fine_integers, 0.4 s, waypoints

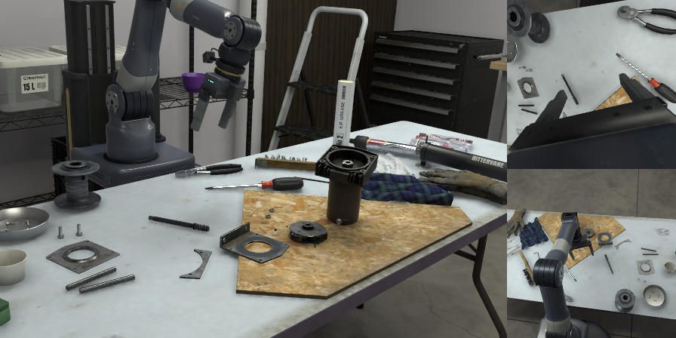R 479 -35 939, -22 -20 -95, -27 95 -14, 102. Camera 1505 -863 1266, -69 65 -31, 68 73 4
47869,-3523,93934,3703,-28549,2566,10201

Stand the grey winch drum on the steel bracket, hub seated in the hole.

42518,-8675,90926,7342,-24290,5161,9800
